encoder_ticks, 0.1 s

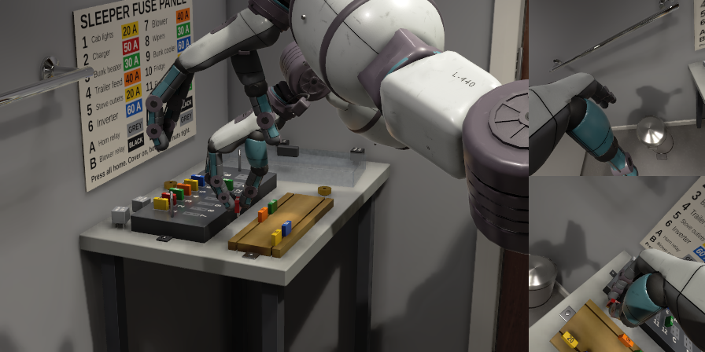R joints 21 26 -10 106 15 -80 23, 665 -306 899, 0 -1 -100, 99 -14 0, 2, tips 21 46 152, 33 69 154, 9 69 154. L joints 68 28 -61 109 34 -95 63, 681 4 1100, 0 0 -100, -100 0 0, 119, tips 21 13 152, 30 -130 154, 6 -130 154. Torso joints 568. Base. Camera 625 1117 1408, 0 -95 -31, -100 1 -1
2288,2344,1933,3259,2215,1136,2313,2,21,46,152,33,69,154,9,69,154,2817,2368,1352,3286,2438,968,2759,119,21,13,152,30,-130,154,6,-130,154,568,0,0,2048

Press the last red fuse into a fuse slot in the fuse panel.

2294,2394,1946,3239,2340,1186,2198,0,25,69,143,31,57,150,8,59,148,2817,2368,1352,3286,2438,968,2759,119,21,13,152,30,-130,154,6,-130,154,568,0,0,2048
